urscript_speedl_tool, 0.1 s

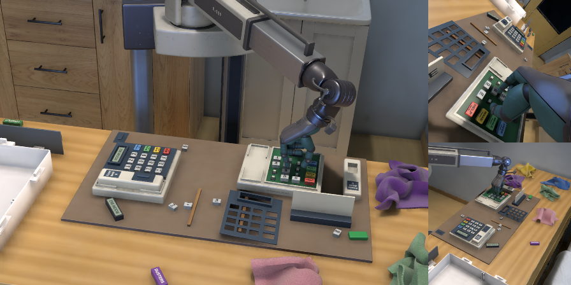R 245 948 1375, 14 99 -3, -97 14 20, 11, tips 15 27 122, 15 69 123, 6 36 87, -9 31 79, -18 33 70. Base. Camera 1025, 2 54 84, 100 -3 0

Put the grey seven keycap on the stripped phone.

speedl(in_tool([0.076, 0.100, -0.072, -0.06, -0.18, -0.51]), a=5)
rq_move(220)
set_thumb([0.000, 0.000, 0.000])
set_index([0.000, 0.000, 0.000])
set_middle([0.000, 0.000, 0.000])
set_ring([0.000, 0.000, 0.000])
set_little([0.000, 0.000, 0.000])
set_base([0.000, 0.000, 0.00])
